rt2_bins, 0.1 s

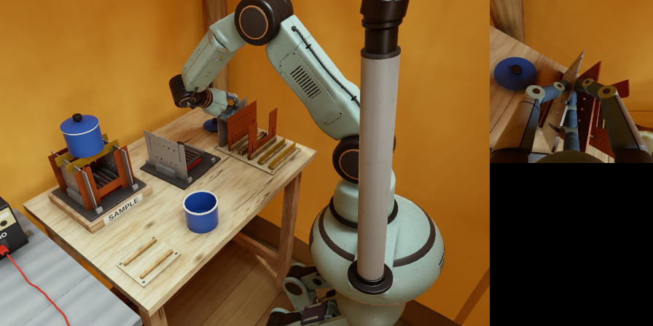R 429 -255 120, -21 -79 -57, -97 23 4, 8, tips 0 -11 147, 11 6 147, -10 6 147. Base. Camera -66 743 730, 33 -73 -60, -91 -41 0

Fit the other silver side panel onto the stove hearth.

0 128 128 128 128 128 128 255 128 127 128 127 127 128 129 128 128 128 128 128
